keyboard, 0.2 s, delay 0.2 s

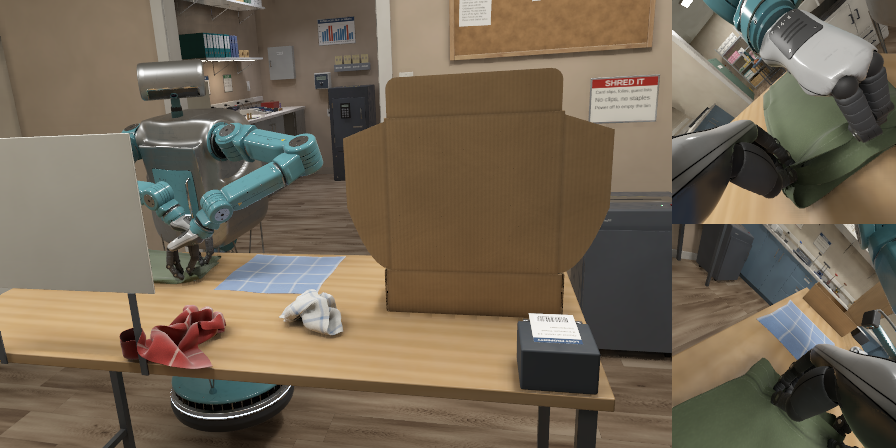R -426 515 1557, -1 100 0, 96 1 -27, 0, tips 17 44 122, 20 58 126, 4 53 124. L -444 515 1442, -6 100 1, 99 6 -9, 0, tips 17 -42 123, 22 -56 126, 4 -52 124. Base. Camera 536, -2 27 96, 100 7 0

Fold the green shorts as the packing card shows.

R> r1 s1 z30 thumb -1 -14 0 index 0 12 0 middle 0 13 0 L> d4 r4 s2 z30 thumb 0 14 0 index -1 -14 0 middle 0 -14 0
